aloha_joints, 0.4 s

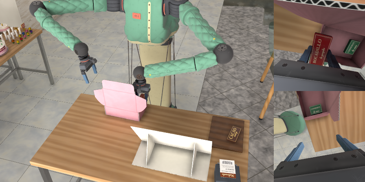R joints 100 60 -116 127 87 -64 -23, 603 -236 246, 1 17 -99, 100 -3 0, 110. L joints 76 43 -101 119 71 -78 77, 615 117 129, 0 0 -100, -3 -100 0, 49. Torso joints 797. Base. Camera 2029 634 1346, -74 -29 -61, -31 95 -6
[1.331, 0.756, -1.757, 2.076, 1.232, -1.355, 1.340, 0.44, 1.745, 1.047, -2.017, 2.214, 1.520, -1.122, -0.399, 1.00, 0.797, 0.000, 0.000, 0.000]

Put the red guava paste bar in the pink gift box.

[1.312, 0.661, -1.754, 2.040, 1.217, -1.360, 1.400, 0.43, 1.745, 1.046, -2.017, 2.216, 1.518, -1.122, -0.395, 1.00, 0.797, 0.000, 0.000, 0.000]
